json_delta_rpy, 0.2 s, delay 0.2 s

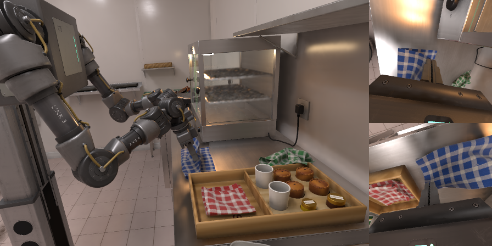R 521 -114 80, 35 -4 -94, 12 99 0, 2. L 563 114 85, 50 6 -86, 86 -17 49, 2. Base. Camera 363 -861 456, 16 94 -30, 98 -19 -7

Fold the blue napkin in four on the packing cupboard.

{"right": {"position": {"x": 11.6, "y": -1.1, "z": -13.0}, "rotation": {"roll": 0.3, "pitch": 1.5, "yaw": 0.1}, "grip": 0.02}, "left": {"position": {"x": 12.3, "y": -0.5, "z": -13.7}, "rotation": {"roll": 1.4, "pitch": 1.4, "yaw": 0.1}, "grip": 0.00}}
